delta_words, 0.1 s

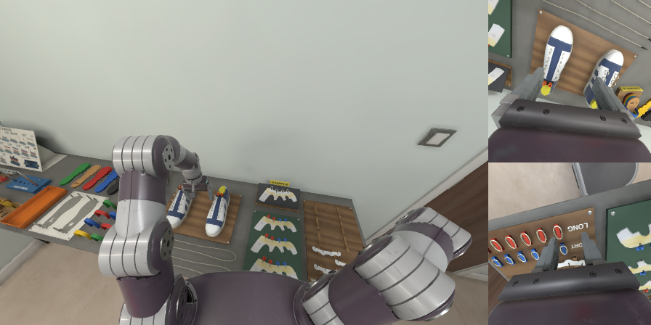R 336 837 118, -1 100 1, -97 -2 24, 45. L -204 634 435, 0 100 0, -100 0 2, 94. Base. Camera 885, 0 69 72, 100 0 0

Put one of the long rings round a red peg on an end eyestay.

R right 18 down 7 near 13 ccw 2 L right 0 tipaway 0 B500500500
